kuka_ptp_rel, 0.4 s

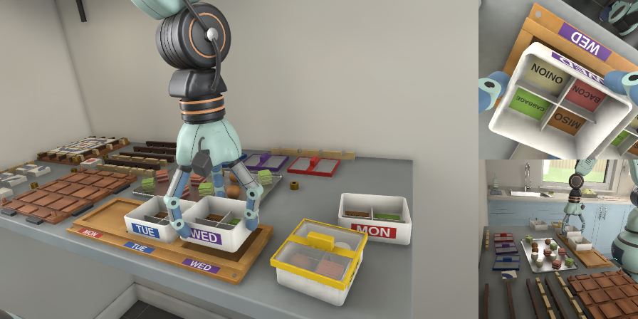R joints 8 13 134 2 26 -115, 318 -51 915, -1 0 -100, -25 97 0, 94, tips 0 -56 147, 48 26 147, -48 26 147. Torso joints 279. Base. Camera 63 -368 1146, 66 67 -34, 68 -73 -11

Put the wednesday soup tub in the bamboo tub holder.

PTP_REL {A1 0.26, A2 1.54, A3 -0.03, A4 0.21, A5 -1.48, A6 -0.47}
GRIP(78.8)
